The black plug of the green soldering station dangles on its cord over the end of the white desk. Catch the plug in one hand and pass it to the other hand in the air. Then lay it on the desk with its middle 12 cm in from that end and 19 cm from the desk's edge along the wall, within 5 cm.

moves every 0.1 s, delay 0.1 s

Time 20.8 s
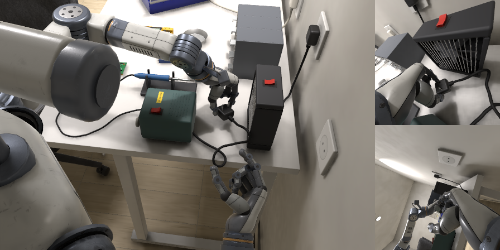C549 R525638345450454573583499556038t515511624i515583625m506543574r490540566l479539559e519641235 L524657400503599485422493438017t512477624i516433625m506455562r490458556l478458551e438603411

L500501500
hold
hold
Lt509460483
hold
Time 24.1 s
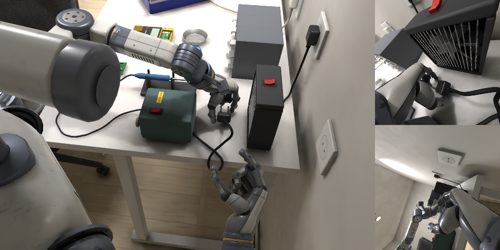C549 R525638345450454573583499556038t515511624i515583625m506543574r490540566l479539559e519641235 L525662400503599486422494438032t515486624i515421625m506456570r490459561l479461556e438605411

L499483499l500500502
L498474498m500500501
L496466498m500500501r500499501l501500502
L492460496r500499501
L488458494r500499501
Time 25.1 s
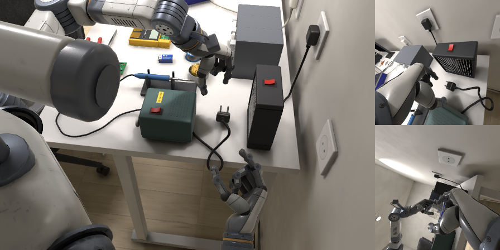C549 R525638345450454573583499556038t515511624i515583625m506543574r490540566l479539559e519641235 L517632396504599486422494437034t515487624i515420625m506456574r490460566l478461560e432592411

hold
hold
hold
hold
L500500500
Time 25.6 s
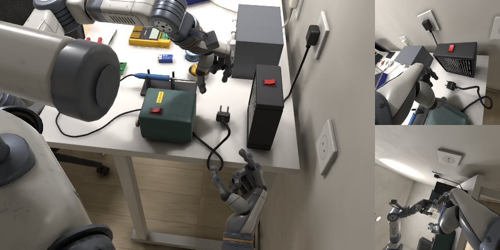C549 R525638345450454573583499556038t515511624i515583625m506543574r490540566l479539559e519641235 L517631396503599486422494437034t515487624i515420625m506456574r490460566l478461560e432591411

hold
hold
hold
hold
hold
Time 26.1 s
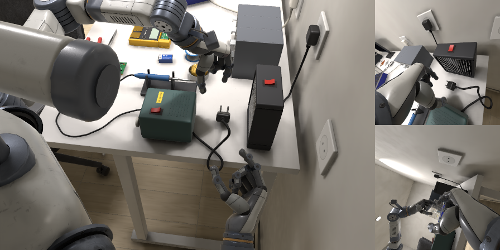C549 R525638345450454573583499556038t515511624i515583625m506543574r490540566l479539559e519641235 L517631396503599486422494437034t515487624i515420625m506456574r490460566l478461560e432591411

done
